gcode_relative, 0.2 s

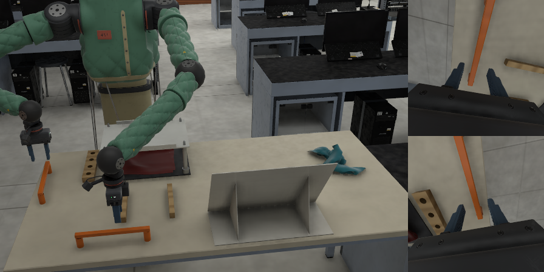R 559 -327 122, 0 0 -100, 6 -100 0, 50. L 996 14 122, 0 0 -100, -100 1 0, 50. Base. Camera 2229 178 1029, -88 9 -46, 12 99 -2

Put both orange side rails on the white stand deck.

T1 G91 G1 X2.4 Y0.7 Z-3.2
T2 G91 G1 X0.1 Y-1.8 Z-3.0
